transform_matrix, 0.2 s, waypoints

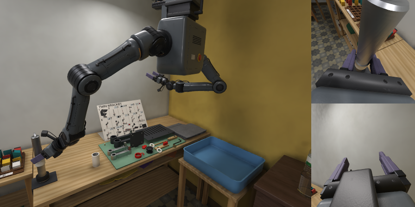R 376 -237 1286, 92 8 39, 6 -100 6, 94. L 475 615 901, 68 48 -55, 58 -82 0, 43. Base. Camera -407 881 1394, 53 -81 -26, -83 -55 2
right matrix: -0.392 0.058 0.918 0.376 0.032 -0.997 0.076 -0.237 0.919 0.059 0.389 1.286; gripper: 0.094
left matrix: 0.448 0.578 0.682 0.475 0.314 -0.816 0.485 0.615 0.837 -0.003 -0.548 0.901; gripper: 0.043
base: 0.000 0.000 0.000

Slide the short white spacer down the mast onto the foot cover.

right matrix: -0.393 0.059 0.918 0.376 0.031 -0.997 0.077 -0.237 0.919 0.059 0.389 1.286
left matrix: 0.449 0.580 0.680 0.475 0.315 -0.815 0.487 0.614 0.836 -0.005 -0.549 0.862; gripper: 0.037
